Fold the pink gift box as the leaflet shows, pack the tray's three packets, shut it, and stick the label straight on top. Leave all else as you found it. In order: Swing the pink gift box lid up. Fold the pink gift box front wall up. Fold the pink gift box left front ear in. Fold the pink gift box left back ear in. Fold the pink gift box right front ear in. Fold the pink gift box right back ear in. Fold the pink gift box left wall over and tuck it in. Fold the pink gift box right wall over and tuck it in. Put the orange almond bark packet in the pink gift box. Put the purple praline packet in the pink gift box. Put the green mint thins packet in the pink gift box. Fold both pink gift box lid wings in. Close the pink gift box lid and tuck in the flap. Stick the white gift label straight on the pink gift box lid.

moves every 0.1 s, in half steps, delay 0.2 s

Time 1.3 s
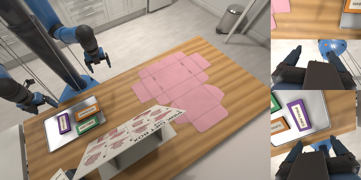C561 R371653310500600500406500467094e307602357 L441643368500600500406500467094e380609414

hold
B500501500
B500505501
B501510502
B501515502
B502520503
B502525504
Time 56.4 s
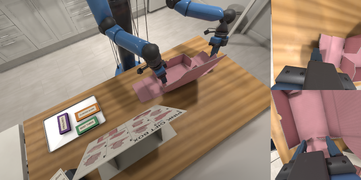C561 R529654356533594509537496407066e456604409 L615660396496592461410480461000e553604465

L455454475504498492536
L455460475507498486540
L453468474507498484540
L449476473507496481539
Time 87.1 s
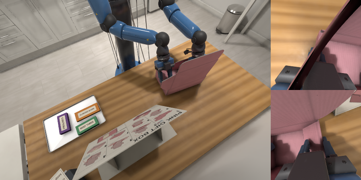C561 R535658352516586452405499467046e456605418 L588670367516588456406501466013e542605463

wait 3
R500504500502500499496
R497504500 L499510498
R496506498502498499492 L499512498
R496510495
R499512496501500502493
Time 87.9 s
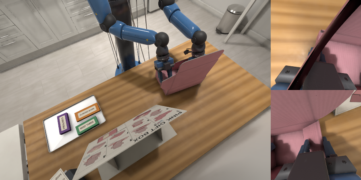C561 R535658352516586453406500467041e455605418 L588670367517588456406501466013e542605463

R499514496
R501518494502500499495
R499520493
R501522492500500500494
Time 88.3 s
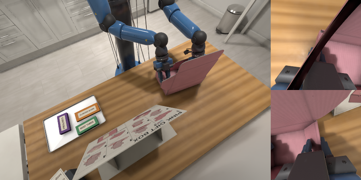C561 R534658352516587453406500467031e455605418 L588670367517588456406501466013e542605462

R499526490
R501528489
R503532487
R504534486503500500490
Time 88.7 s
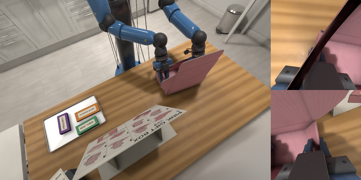C561 R533658351516586452406500467027e455605418 L588670367517588456406501466013e542605462

R503504495501500502490 L503506495501500502500
R505506493500500500506 L505506493501500502500
L503506495
hold
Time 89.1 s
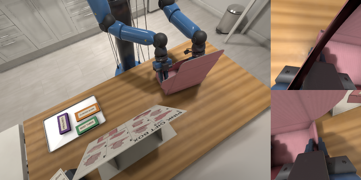C561 R533658351515587453406499467019e455605418 L588670367516588456406501466013e542605462

R500506500
hold
R499506498501500502507
R498510501 L496508501
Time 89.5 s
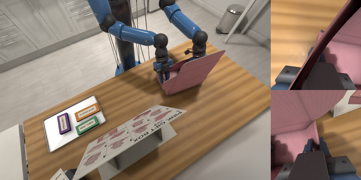C561 R534658350516587453406499467027e455605417 L589670366517588456406501465013e542605462

R501510504 L493512504500502500500
R502512506500500500496 L491514505
R500510503 L491516505499502498500
R497510497500500500490
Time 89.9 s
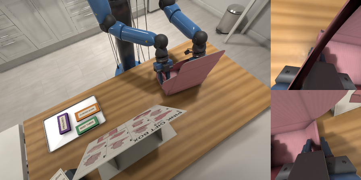C561 R534660351516587453406499467034e455605417 L588670366517588456406501466013e542605462

R498510494
R501510494500500500490
R502512493
R504514492500502500504
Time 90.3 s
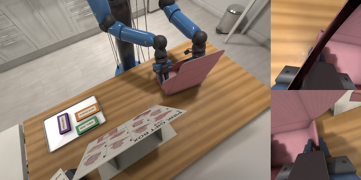C561 R533661350516587453406500466023e455605418 L588670367517588456406501466013e542605462

R502502499500500500500 L502502499500500500500
hold
hold
R500500497
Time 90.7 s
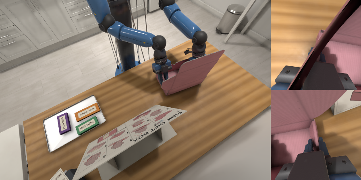C561 R533661351518587454406501466027e454606418 L588670367516589456406501466013e542605462

hold
hold
R500502497498502501497 L500506500
R503504495498502501509 L498510501
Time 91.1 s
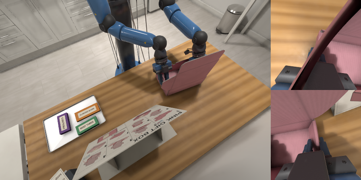C561 R533661350517587453406501466027e454606418 L588670367516589456406501466013e542605462

R503506495 L497512503499502498500
hold
hold
hold
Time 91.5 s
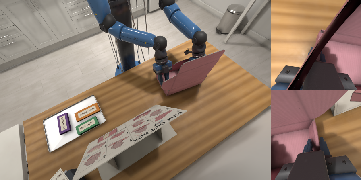C561 R533662350517587453406500467027e455605417 L588670367517589457406501466013e542605462

hold
R504512492
R504520486498500501507
R503522485
R498522486500500500490
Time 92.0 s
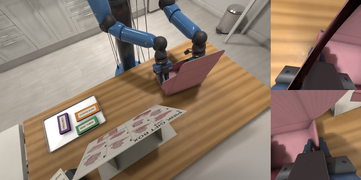C561 R534662349517587453406500467027e455605417 L588670367517589457406501466013e542605462

R491522486
R487526485499502506490
R487528485498502507490
R488528486498504507490
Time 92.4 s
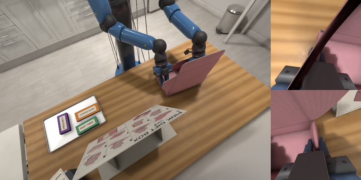C561 R534664348520586453406503466024e456605416 L588670367517589457406501465013e542605461

hold
R490528488498504510500
hold
hold
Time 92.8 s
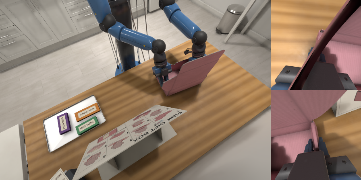C561 R534664347521586454406504465022e455605416 L588670367517589457406501465013e542605461

R488520492
R488512495
R486502499
R486496502
R490496501498502510490
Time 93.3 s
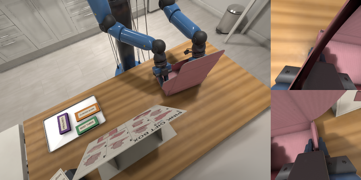C561 R534664347520586454406504466022e455605417 L588670367517589457406501465013e542605462

R494500499499502508490 L501512502499500498500
R495502497499502506491
R495502497499502506491
R495502497498502507492
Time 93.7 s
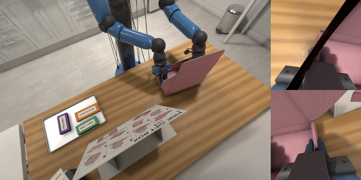C561 R533663348519586453406502466018e454605417 L588670367516589456406500467013e542605462

R496502498498500507492
R496502498499500506492
hold
hold
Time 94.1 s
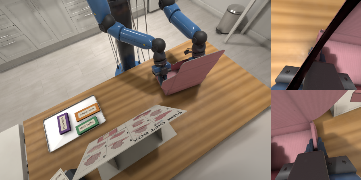C561 R533663348518586453406502466015e454605417 L588670367516589456406500467013e542605462

hold
R497510497499502506509
R498516494
R499518493
R498526491
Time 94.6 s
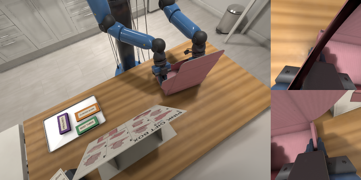C561 R532664348518586453406502466015e454605417 L588670367516589457406501466013e542605462

R499532490
R499530490500500503509
R499528490
R499524493
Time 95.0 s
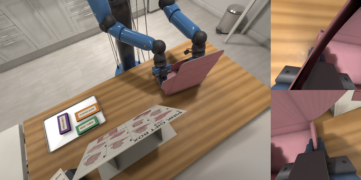C561 R533666347517586453406500467017e455605416 L588670367516589457406501466013e542605462

R498522494
R497522497
R496524495
R496528495
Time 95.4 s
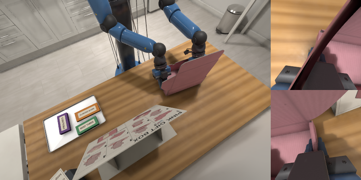C561 R533669346517587453406500466018e457605416 L588670367516589457406501466013e542605462

R496530495
R496532495
hold
hold
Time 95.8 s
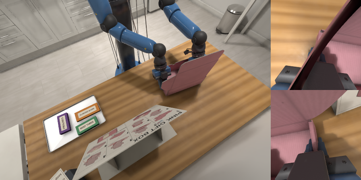C561 R533670346517587454406501466018e457605415 L588670367516589457406501466013e542605462

hold
R496522493496502501490
R496512493496502501507
R498504494
R498494494494500502510
R498486494494500502507
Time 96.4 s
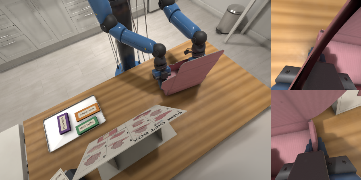C561 R533670347517588455406501466017e457605415 L588670367516589457406501466013e542605462

R500482497496500501478
R502488499
hold
hold
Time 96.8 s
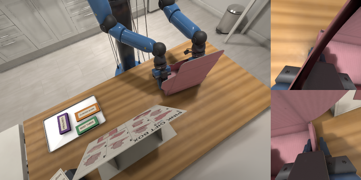C561 R532667346516587453406500467022e456605416 L588670367516589457406501466013e542605462

hold
hold
R500508497500502500497
R500514497
R500518497
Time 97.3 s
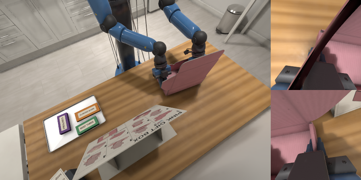C561 R533667346516587453406499466013e456605416 L588670367516589457406500466013e542605462

R500526497498502501509
R500530497
R499526498501502502509
R499522498
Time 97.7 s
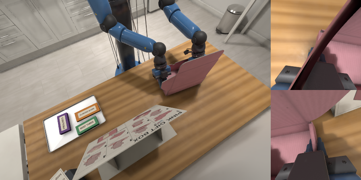C561 R533668346517586452406500466015e456605416 L588670367516589457406501466013e542605462

R499524498
R500528497
R499530496
R499530496
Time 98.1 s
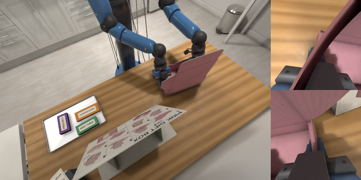C561 R533670346516587454406500466015e457605415 L588670367516589457406501466013e542605462

hold
hold
hold
R505504496500500500500 L505504496500500500500
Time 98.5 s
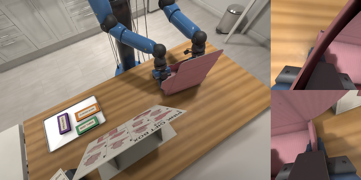C561 R533670346516588455406500466015e458604415 L588670367516589457406501466013e542605462

hold
R505504496497500500500
hold
hold
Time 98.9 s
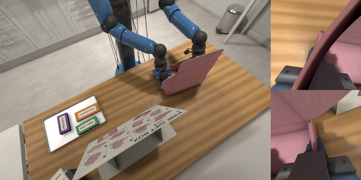C561 R533670346516588456406500466015e458605415 L588670367516589457406501466013e542605462

R500500500500500500500 L500500500500500500500
hold
hold
hold
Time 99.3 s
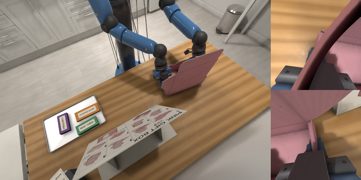C561 R533670346516588456406500466015e458605415 L588670367516589457406501466013e542605462

R500500500
hold
hold
hold
R500500500500500500512 L500500500500500500513
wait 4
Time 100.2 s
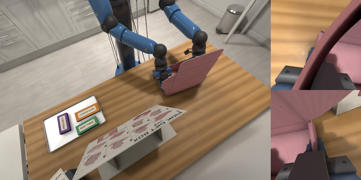C561 R533670346516589456406500466015e457604415 L588670366516589457406500466013e542605462

R500500500
L498500501
R497494500493500498500 L497488505496500498500
R494484502490500498500 L493472511492500496503
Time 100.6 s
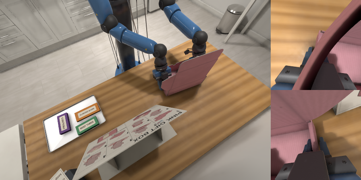C561 R533670346516589456406500466027e458604415 L588670366516589457406500466026e542605462

R488464517494498499503 L489456525493500498500
R484442537500498500505 L484442537497500500506
R483426545 L484432540
R483416545500500500508 L486428540500500500510
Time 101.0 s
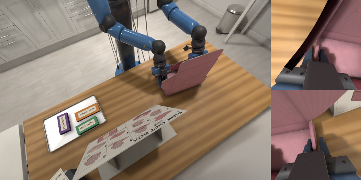C561 R531664349517586453406499465027e454605417 L586663370517587454406500466027e540606467

R467426523500490503500 L499444530501522502500
R441444489501476504504 L515472518503554503510
R423470467503466503500 L526486512504572505500
R414492459502462506503 L527490511504576505509
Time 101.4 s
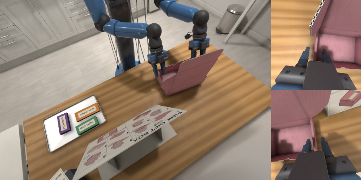C561 R525647356519587454408499460039e447607422 L585649378511587452402500478049e536607474

R409504459502460506500 L521492506503576503500
R408506462501458504504 L514498501500576503508
R408506462501458504500 L506504495497576503500
R407508463501458507504 L499508490494576502508
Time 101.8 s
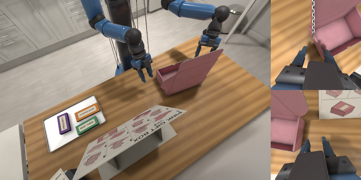C561 R505645347529588463424498435046e438607428 L590647380481588456406497535068e546605465

R408508462501458507500 L496512485493576504500
R408508462501460504503 L497514484493574504503
R407508460501460504500 L491516486493560501500
R406510462501458507504 L484518487494542499500
